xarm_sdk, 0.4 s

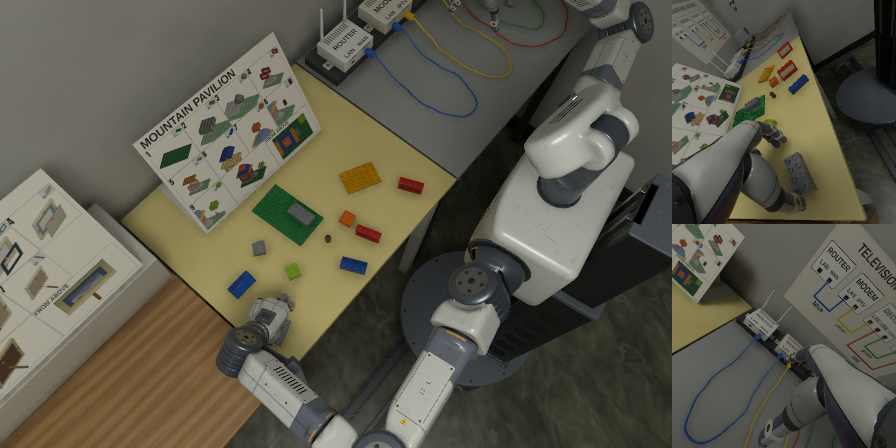R 401 -400 255, 0 0 -100, 100 0 0, 96, tips 15 -12 123, 21 106 124, 4 106 125, -13 107 122, -28 104 102. L 391 444 49, 0 0 -100, -20 98 0, 81, tips 15 1 124, 24 -94 125, 7 -95 126, -10 -40 66, -22 -40 59. Base. Camera 148 585 1252, 21 -32 -92, -83 -56 0
right.set_servo_cartesian([401.4, -399.5, 255.4, 180.0, -0.1, 90.0])
right.set_gripper_position(850)
right.move_thumb(14.9, -12.0, 123.1)
right.move_index(21.1, 105.6, 124.2)
right.move_middle(3.9, 106.3, 125.3)
right.move_ring(-12.5, 106.7, 121.6)
right.move_little(-28.1, 104.3, 102.2)
left.set_servo_cartesian([391.3, 443.6, 49.2, -179.9, 0.1, -168.5])
left.set_gripper_position(715)
left.move_thumb(14.8, 1.4, 124.2)
left.move_index(23.6, -94.0, 125.1)
left.move_middle(6.5, -94.7, 125.6)
left.move_ring(-9.7, -40.2, 65.9)
left.move_little(-21.8, -39.5, 59.0)
base.move(0.0, 0.0, 0.0)

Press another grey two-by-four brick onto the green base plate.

right.set_servo_cartesian([401.5, -399.6, 255.2, 180.0, 0.0, 90.0])
left.set_servo_cartesian([388.8, 449.9, 40.9, -180.1, 0.1, -168.5])
left.set_gripper_position(716)
left.move_thumb(14.9, 1.5, 124.0)
left.move_index(23.5, -93.5, 125.0)
left.move_middle(6.5, -94.9, 125.6)
left.move_ring(-9.7, -40.3, 65.2)
left.move_little(-21.7, -39.5, 59.1)
